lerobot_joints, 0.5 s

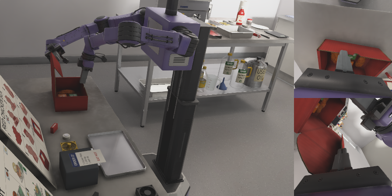R joints 69 36 93 60 20 -78 -52, 606 -79 1025, 1 100 0, -82 1 57, 2. L joints 103 11 63 95 -69 -75 103, 480 -16 928, 18 0 -98, 2 100 0, 0. Torso joints 803. Base. Camera 755 1462 1603, -36 -82 -44, -93 34 13
{"right_j1.pos": 68.6, "right_j2.pos": 36.3, "right_j3.pos": 92.6, "right_j4.pos": 60.0, "right_j5.pos": 20.1, "right_j6.pos": -77.6, "right_j7.pos": -52.3, "right_grip.pos": 2, "left_j1.pos": 102.5, "left_j2.pos": 11.4, "left_j3.pos": 63.2, "left_j4.pos": 95.2, "left_j5.pos": -69.0, "left_j6.pos": -74.9, "left_j7.pos": 103.3, "left_grip.pos": 0, "t1.pos": 803.3, "forward.pos": 0.0, "left.pos": 0.0, "turn_left.pos": 0.0}

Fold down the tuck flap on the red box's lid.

{"right_j1.pos": 74.3, "right_j2.pos": 40.9, "right_j3.pos": 85.1, "right_j4.pos": 68.4, "right_j5.pos": 24.9, "right_j6.pos": -72.3, "right_j7.pos": -22.2, "right_grip.pos": 0, "left_j1.pos": 101.6, "left_j2.pos": 11.2, "left_j3.pos": 62.8, "left_j4.pos": 94.4, "left_j5.pos": -69.2, "left_j6.pos": -74.6, "left_j7.pos": 102.6, "left_grip.pos": 2, "t1.pos": 802.6, "forward.pos": 0.2, "left.pos": 0.0, "turn_left.pos": 0.0}
